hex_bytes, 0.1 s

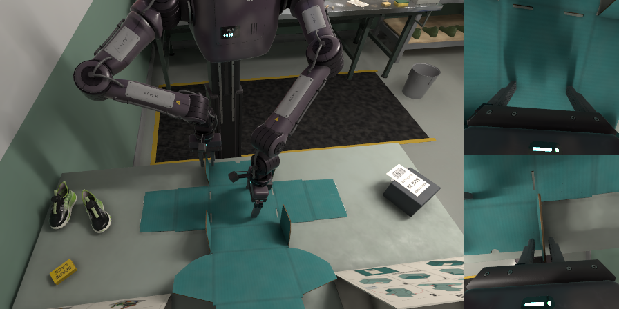R -99 804 665, 1 99 -14, -100 0 -8, 28. L 61 823 512, -15 99 -2, -11 0 99, 104. Base. Camera 839, -1 75 66, 100 1 0

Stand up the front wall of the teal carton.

7F77F580E800800800C658008008008008008000DA800800800
